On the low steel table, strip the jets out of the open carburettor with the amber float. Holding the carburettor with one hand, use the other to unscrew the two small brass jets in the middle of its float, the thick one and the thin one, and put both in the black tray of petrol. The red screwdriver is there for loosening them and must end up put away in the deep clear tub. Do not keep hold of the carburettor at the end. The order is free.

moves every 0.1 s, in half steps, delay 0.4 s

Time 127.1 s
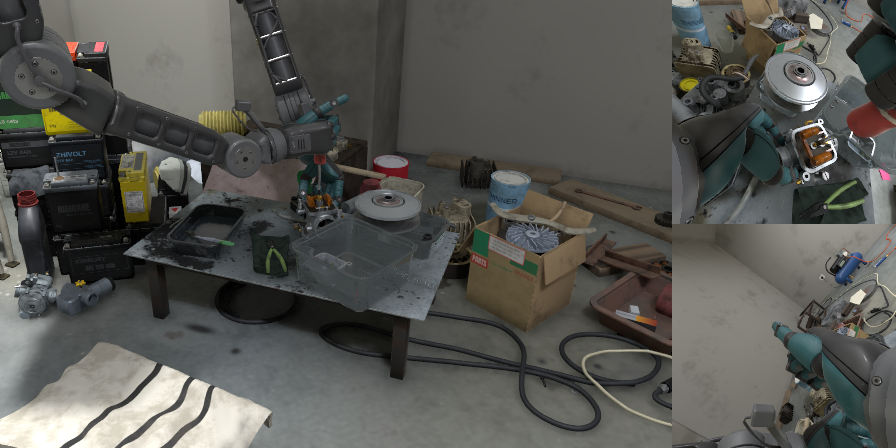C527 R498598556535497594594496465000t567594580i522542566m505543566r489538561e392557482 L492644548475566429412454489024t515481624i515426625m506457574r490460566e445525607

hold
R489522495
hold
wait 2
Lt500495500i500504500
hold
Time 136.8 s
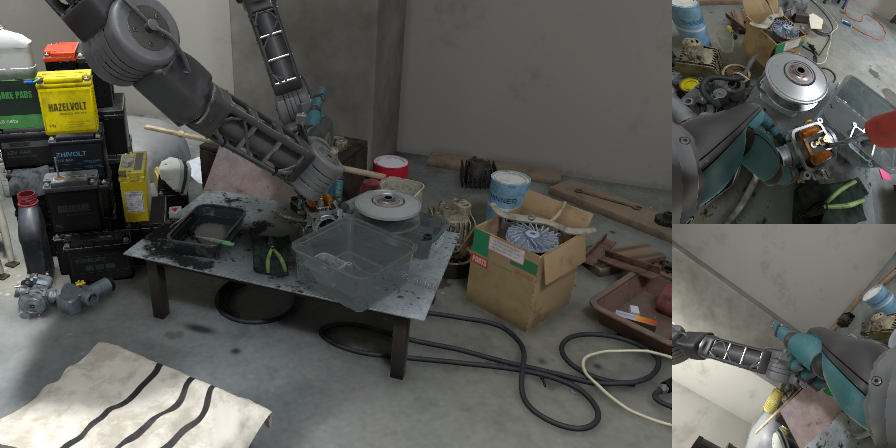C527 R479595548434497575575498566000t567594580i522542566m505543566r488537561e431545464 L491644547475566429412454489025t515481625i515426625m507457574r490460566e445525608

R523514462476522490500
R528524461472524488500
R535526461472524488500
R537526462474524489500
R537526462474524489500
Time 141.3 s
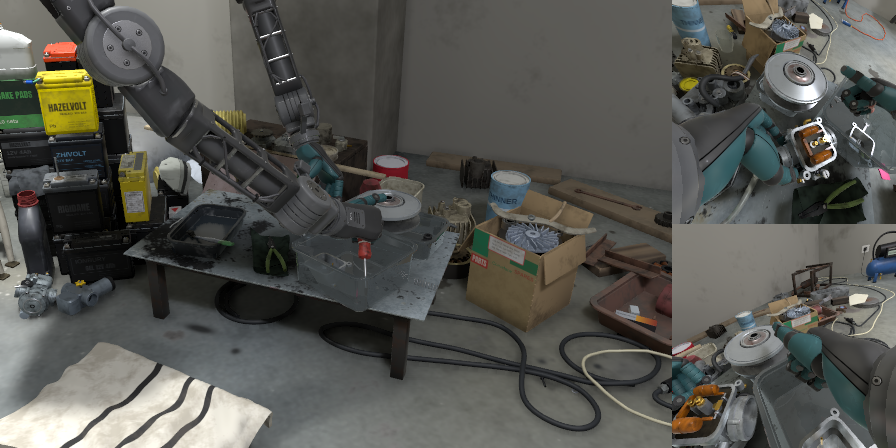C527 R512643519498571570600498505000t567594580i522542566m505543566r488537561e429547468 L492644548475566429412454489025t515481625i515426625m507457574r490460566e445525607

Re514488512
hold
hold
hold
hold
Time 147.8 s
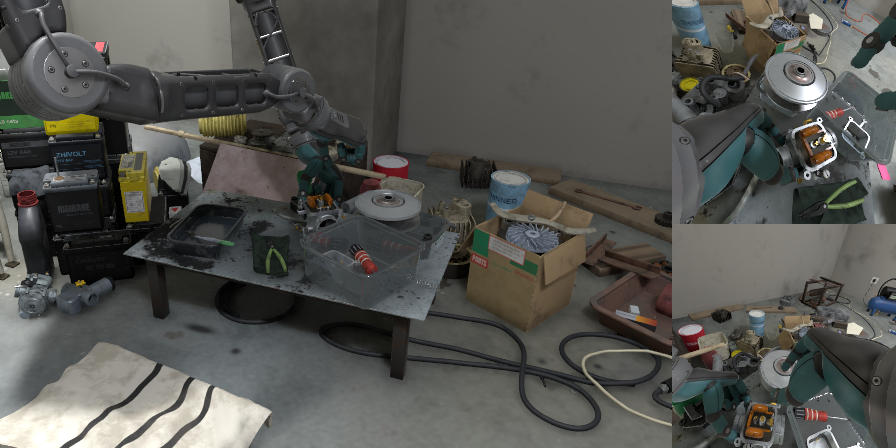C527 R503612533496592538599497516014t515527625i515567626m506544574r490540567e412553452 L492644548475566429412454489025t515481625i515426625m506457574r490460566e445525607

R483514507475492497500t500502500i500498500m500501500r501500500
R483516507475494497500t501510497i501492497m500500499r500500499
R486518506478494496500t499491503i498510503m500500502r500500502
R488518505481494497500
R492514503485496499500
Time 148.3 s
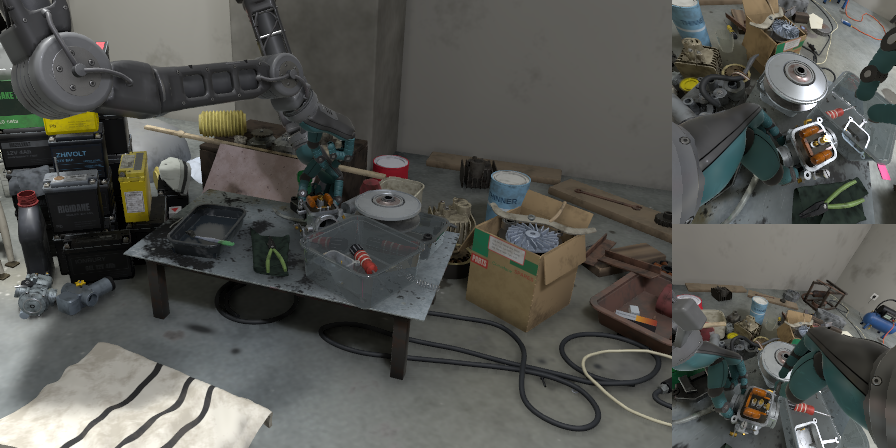C527 R498615534498599516597498524000t516540621i517552622m506544572r490540564e413554455 L492644548475566429412454489025t515481625i515426625m507457574r490460566e445525607

R494512504489498499500
R496514500
R496516500
R496518500
R497520501
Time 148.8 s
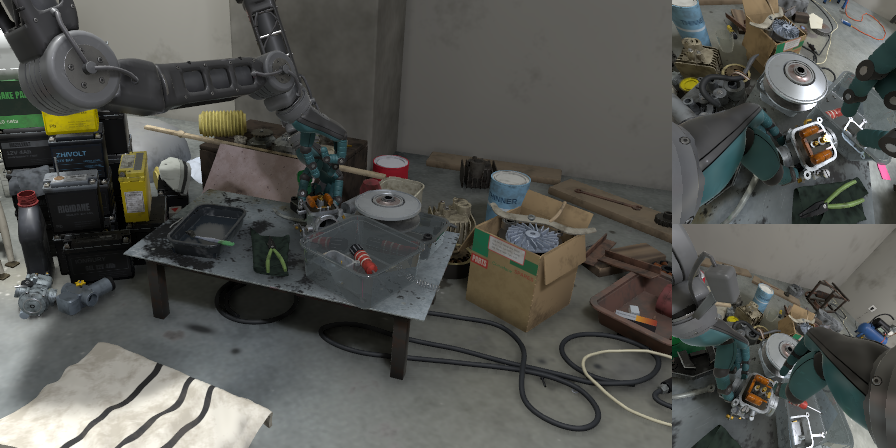C527 R495619535500600500596500528007t515531624i515562625m506544574r490540566e413554460 L492644548475566429412454489025t515481625i515426625m507457574r490460566e445525607

R497520501
R499518502
R500518500
R501516498
R501512498
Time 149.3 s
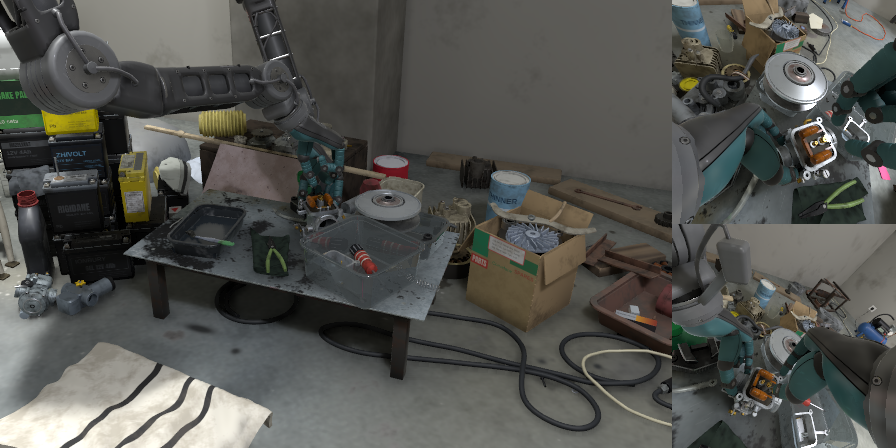C527 R494624535500600500596500528007t515531624i515562625m506544574r490540566e413554461 L492644548475566429412454489025t515481625i515426625m507457574r490460566e445525607

hold
hold
L500500504
L499502506t500495500i500504501
hold
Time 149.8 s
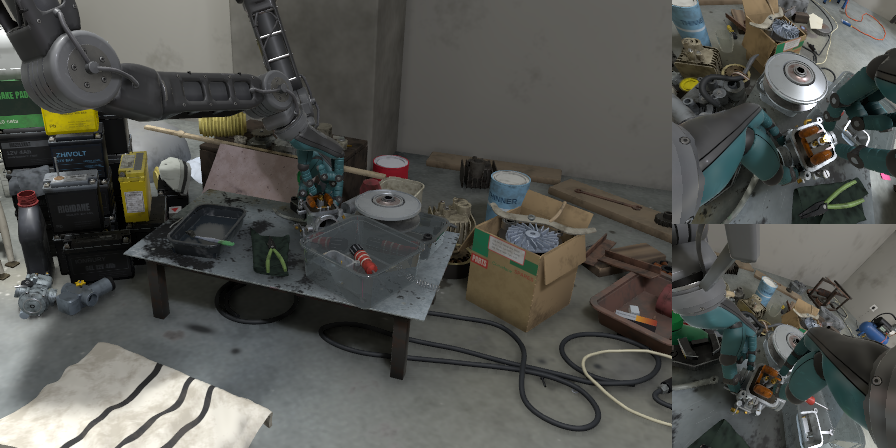C527 R494628535500600500596500528007t515531624i515562625m506544574r490540566e413554462 L492644548475566429412454489025t515481625i515426625m507457574r490460566e445525607

Lt500499500i500502500
L499500502t500495499i501504499m500500499r500500499
Lt499498499i500502499m500500501r500500501
L500500500t499497500
Lt499499500r500500501
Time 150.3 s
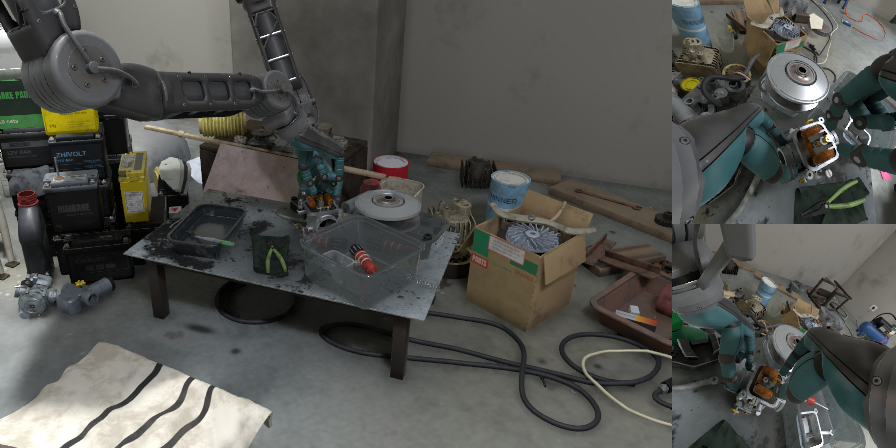C527 R494627535500600500596500528007t515531624i515562625m506544574r490540566e413554462 L492644549475566429412454489020t516478625i515429626m507457574r490460566e445525608

Lt499496499i500504499m500500498r500500498
Lm500500497r500500497
Lm500500497r500500497
Lm500500497r500500497
L499500502m500500497
L500500504r500499498
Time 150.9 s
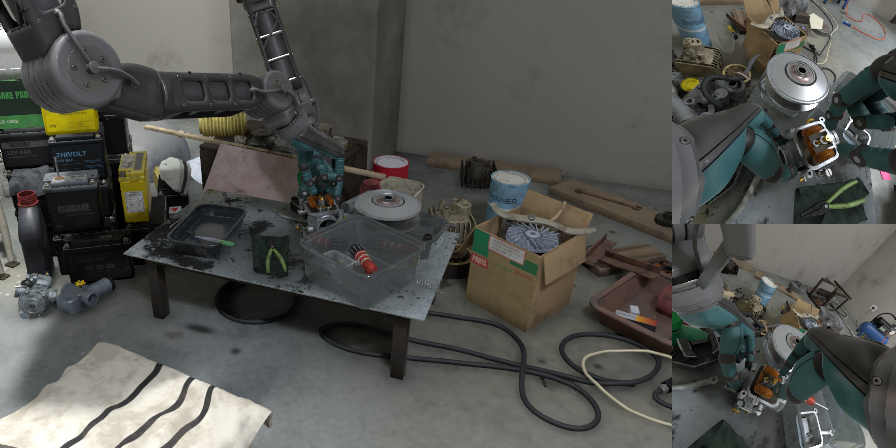C527 R495627535500600500596500528007t515531624i515562625m506544574r490540566e413554462 L492644548475566429412454489018t516476624i515430625m507456573r490460565e445525608

hold
hold
R499500502
hold
R499502502t500504499i500498499
R500504504t501512497i502490497m500500498r500500498
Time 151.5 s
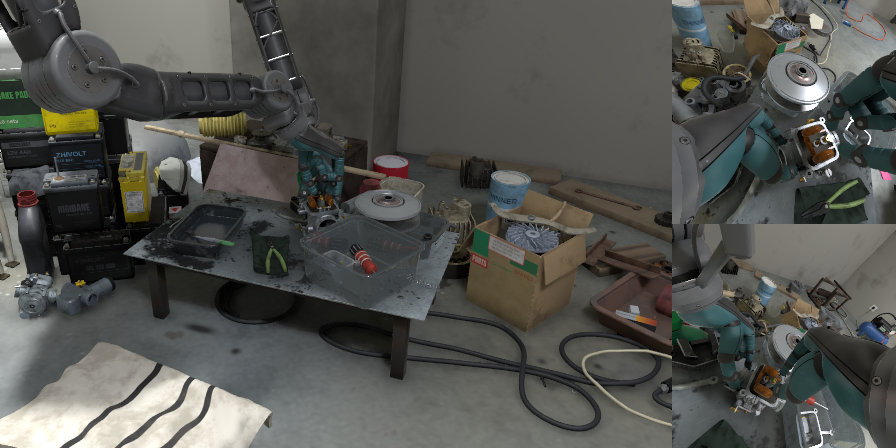C527 R495627535500600500596500528007t515531624i515562625m506544574r490540566e413554462 L492644549475566429412454489018t516476624i515430625m507457569r490459561e445525608

R501506507t501505499i501496499m500499500r500500499
R501508507t501512496i502489496m500500498r500500498
R500510504t499494502i498507502m500500501r500500501
R500512500t500503500i500498500m500500499r500500499
R500510500t500504499i500497499m500500497r500500497
R500508500t500495501i500504501m500500501r500500501
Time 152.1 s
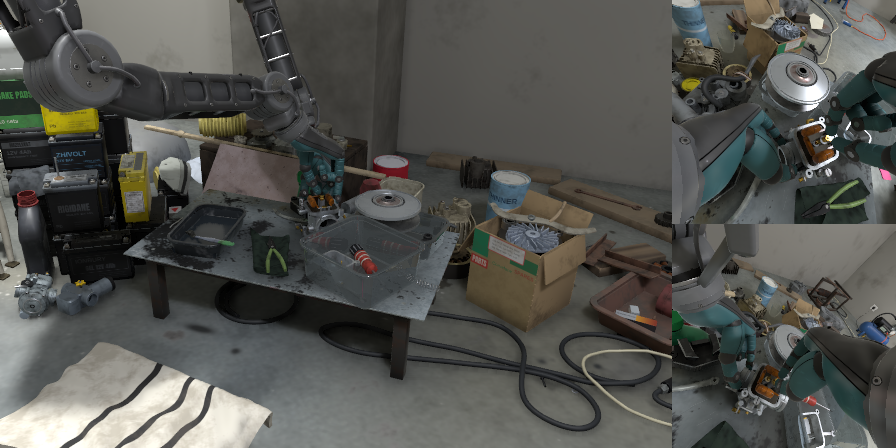C527 R495629536500600500596500528000t516539622i517554623m506543573r490540565e413554463 L492644549475566429412454489018t516476624i515430625m507457569r490459561e445525608

Ri499507502
Rt500492502i499508503m500500502
Rt500495501i499503501m500500501
hold
R497504501t500495501i499503501
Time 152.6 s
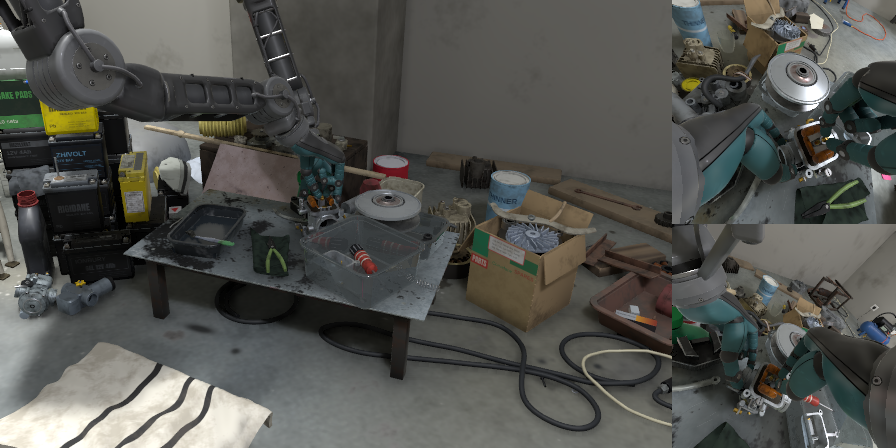C527 R495631536500600500596500528000t515536623i516559624m506544573r490540565e413554464 L492644549475566429412454489018t516476624i515430625m507457569r490459561e445525608

Rt500502501i500497501
hold
Rt500503500i501495500
Rt500504500i501493499
R497502501t500501500i501496499
Rt500505499i501493498m500500498r500500498
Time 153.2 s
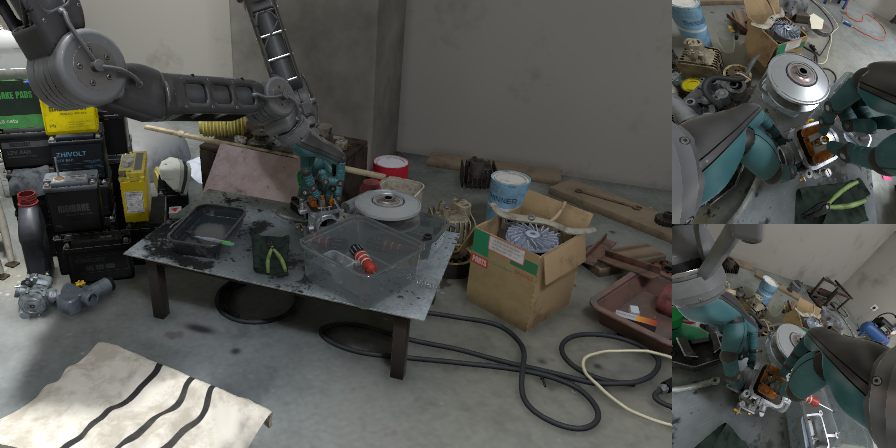C527 R495631536500600500596500528000t515537624i516558626m506543574r490540566e413554465 L492644549475566429412454489018t515476624i515430625m507457569r490459561e445525608

Rm500500497r500500497
Rt501506498i501493498m500500497
Rm500500497r500500497
Rm500500497r500500497
Rm500500497
hold
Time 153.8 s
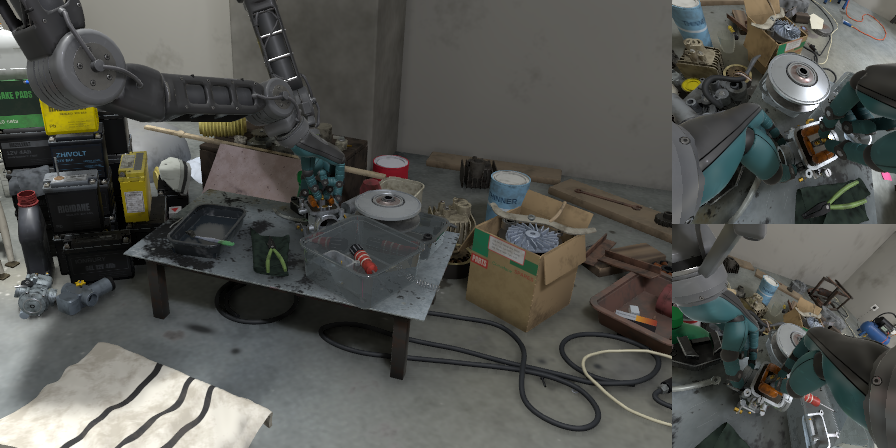C527 R495631536500600500596500528000t515538624i516555626m507544572r490540564e413554465 L492644549475566429412454489018t515476624i515430625m507457569r490459561e445525608

Rm500500498r500501498
hold
Rt500504499r500501499
hold
Rr500500501
hold
Rm500500501
R498500499i501494498
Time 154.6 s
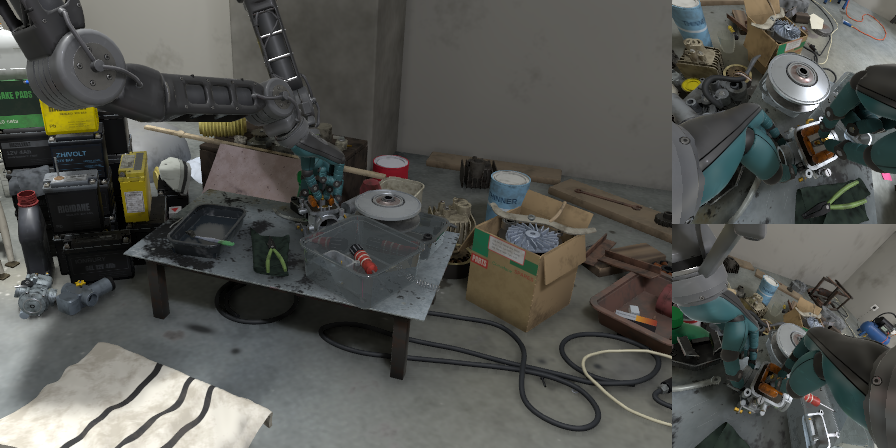C527 R495631536500600500596500528000t515539624i516555626m507544567r490542559e413554465 L492644549475566429412454489018t515476624i515430625m507457569r490459561e445525608

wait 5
R498502499500492500500
R498502499500480500500
R498500499500472500500
R498500499500468500500
R498502499500468500500
R498500499500468500500
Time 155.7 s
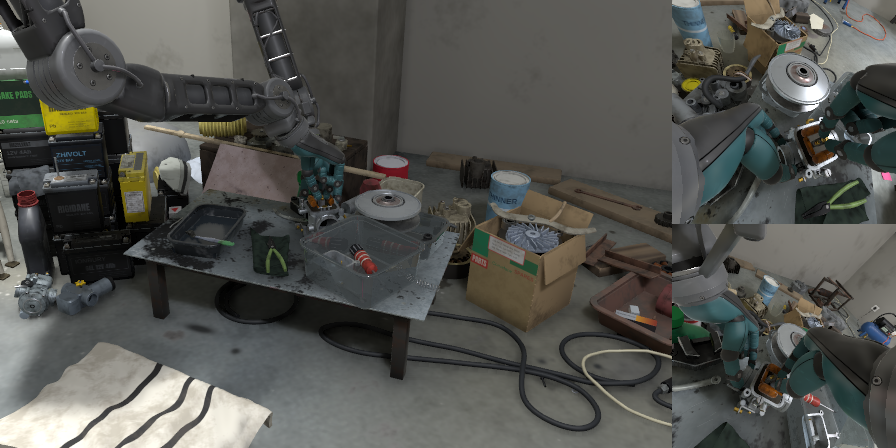C527 R495631536500600500595500532000t515538624i516555626m507544568r490542560e415554463 L492644549475566429412454489018t515476624i515430625m507457569r490459561e445525608

R498502499499470502500
R498502499499470502500
R498500499502470501500
R498500499502470501500
R498502499499472502500
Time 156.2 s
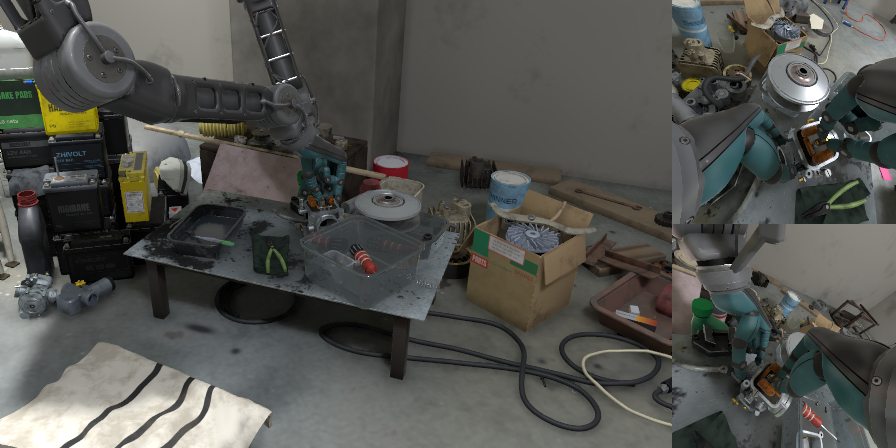C527 R495631536501600499582500557000t515538624i516555626m507544568r490542560e421550457 L492644549475566429412454489018t515476624i515430625m507457569r490459561e445525608

R498502499499472502500
R497500501500472500500
R498500499500474500500
R498500499499474502500
R498500499499474502500
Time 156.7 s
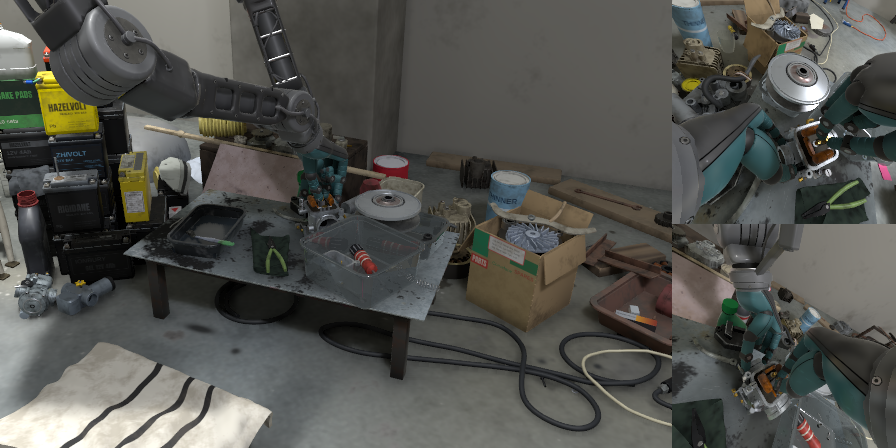C527 R495631536500600499564500577000t516538624i516555626m507544568r490542560e430545453 L492644549475566429412454489018t515476624i515430625m507457569r490459561e445525608

R497502501502474501500
R497500501502472501500
R497500501500470500500
R498502499500472500500
R499500502500484500500
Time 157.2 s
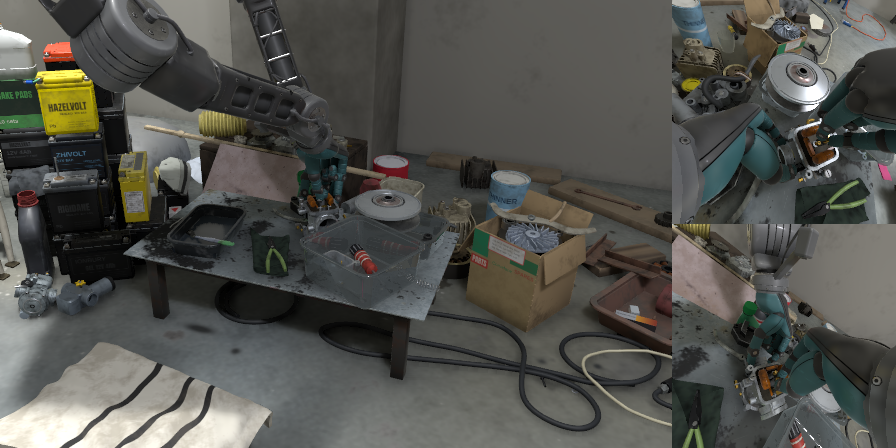C527 R495631536500600499543500590000t516538624i516555626m507544568r490542560e436540453 L492644549475566429412454489018t515476624i515431625m507457569r490459561e445525608

hold
hold
hold
Rt500502499i501497499e472526511
Rt500501500i500499500
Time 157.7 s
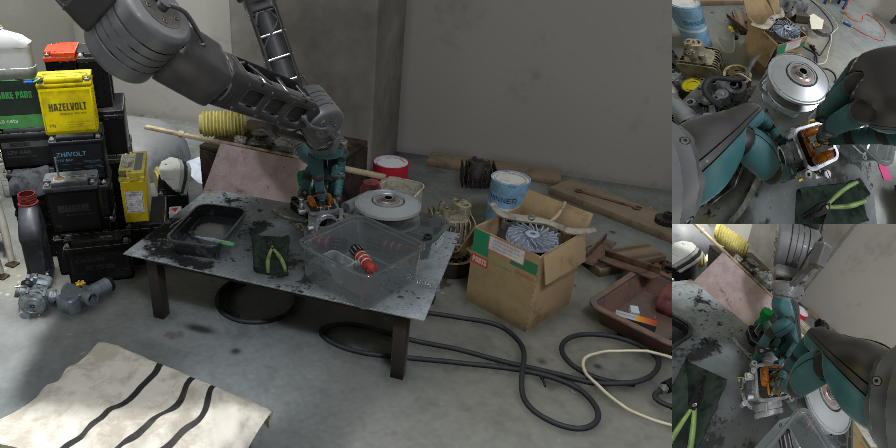C527 R496631536501600500524500597000t515538624i516554626m507544568r490542560e438539456 L492644549475566429412454489018t515476624i515431625m507457569r490459561e445525608

Rt500498500i499502500
Rt500497500i499503500
hold
Rt501499500
Rt501500500i500501500
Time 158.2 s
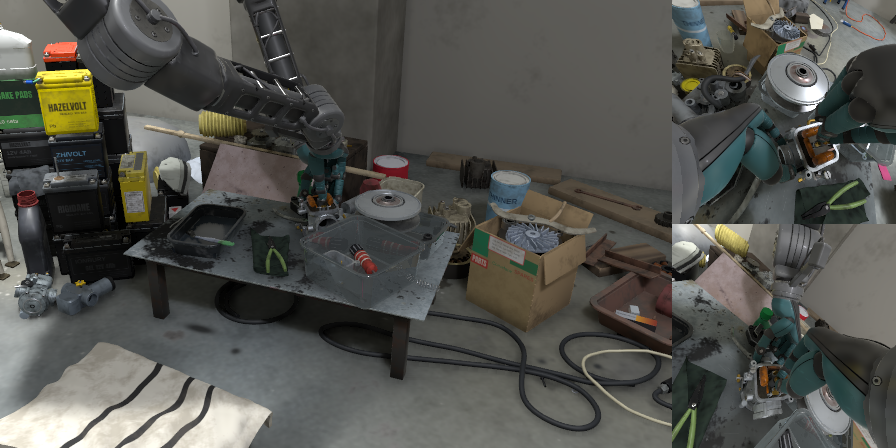C527 R495631537500600500524500597000t514538624i516554626m507544568r490542560e435542457 L492644549475566429412454489018t515476624i515431625m507457569r490459561e445525608

hold
Rt500501500
hold
hold
R498502499499528502500e475516492
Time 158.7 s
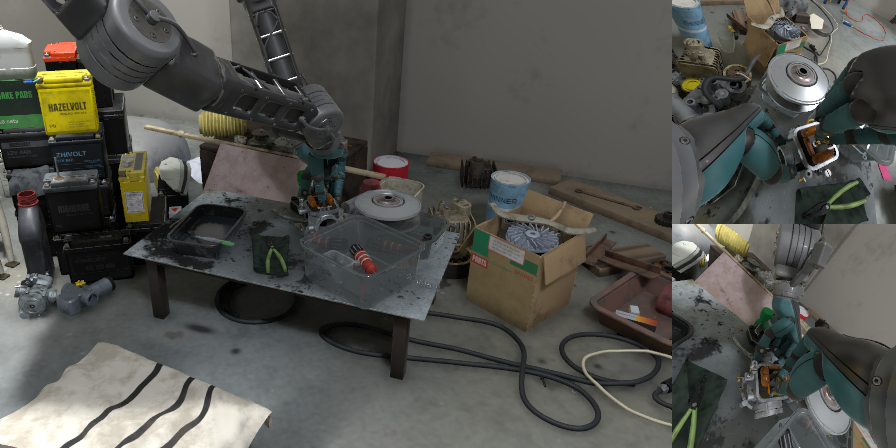C527 R495631536501600500524500597000t515536624i516557626m507544568r490542560e435542457 L492644549475566429412454489018t515476624i515431625m507457569r490459561e445525608

R496502500499558502500i500501500
R493502501500572500500
R497500501501574498500i500501500m500500501r500500501e429542512
R500500500501574498500
R500500500501576498500m500500501
R500500500501576498500m500500501r500499501
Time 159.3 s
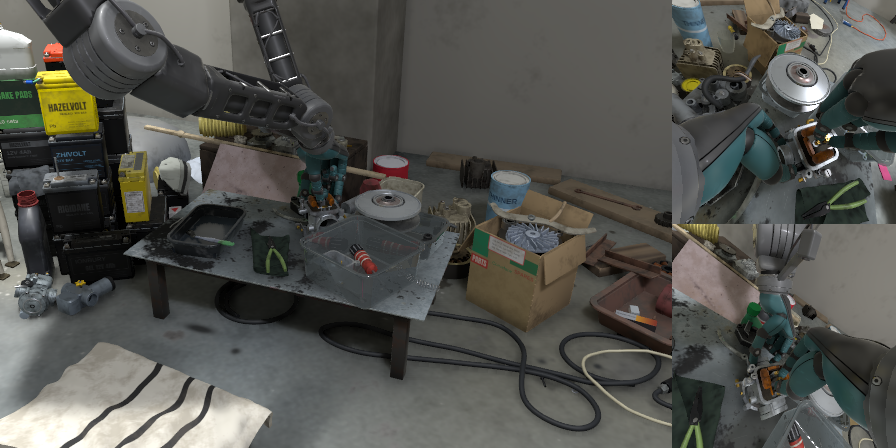C527 R495631536499600499554501584000t515537624i516558626m507544568r490542560e427547455 L492644549475566429412454489018t515476624i515430625m507457569r490459561e445525608

R498500499499576497500
R498502499498576499500e459508569
R497502501498576499500t501499500e493498555
R499500502498576499500e519490543
R500500500501572498500e532484538
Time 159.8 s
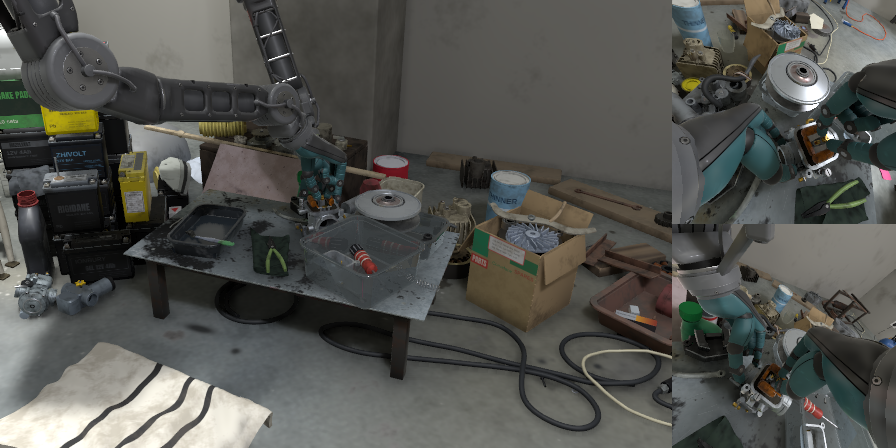C527 R495631536500600501595500530000t515537624i516558626m507544569r490541561e408556469 L492644549475566429412454489018t515476624i515430625m507457569r490459561e445525608

R500500500501548498500
Rm500500502r500500502
hold
hold
Rt499503500i500495500m500500503r500500503
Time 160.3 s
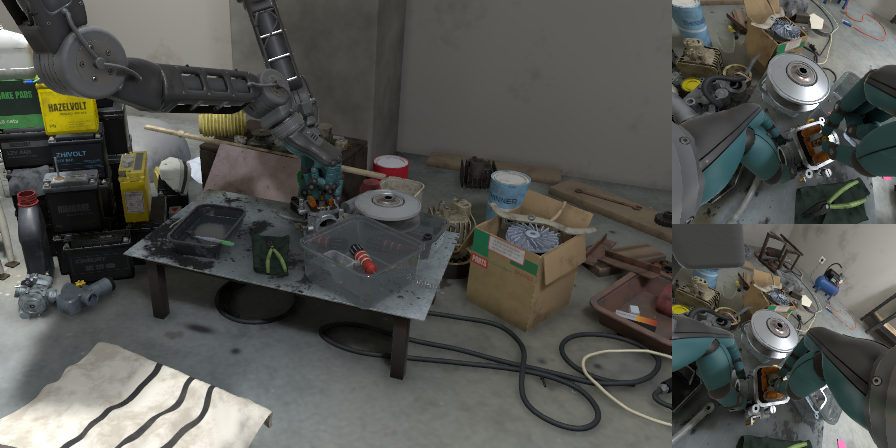C527 R495631536501600501595499470000t515536624i516558626m507544570r490541561e411554480 L492644549475566429412454489018t515476624i515430625m507457569r490459561e445525608

hold
Rt499503501i500494500
Rt500501500i501496499
Rt501506498i502491497m500500499r500500499
Rt501512495i502486494m500500497r500500497
